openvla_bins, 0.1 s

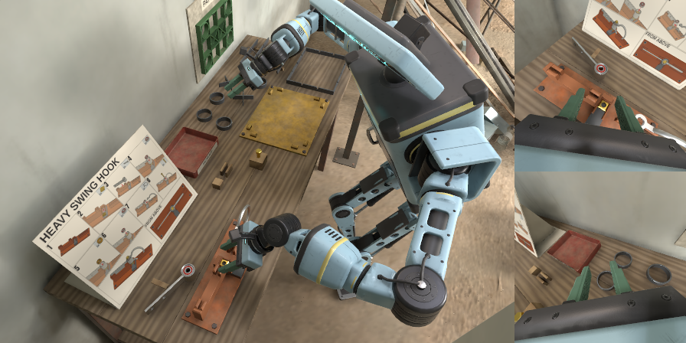R -100 -294 1336, -78 56 28, -31 -73 61, 35. L -87 230 972, -70 45 55, 1 -77 64, 56. Base. Camera 1001, 1 -64 -77

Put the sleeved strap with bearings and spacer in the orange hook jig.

128 128 128 128 128 128 80 121 129 128 128 119 116 129 128 128 128
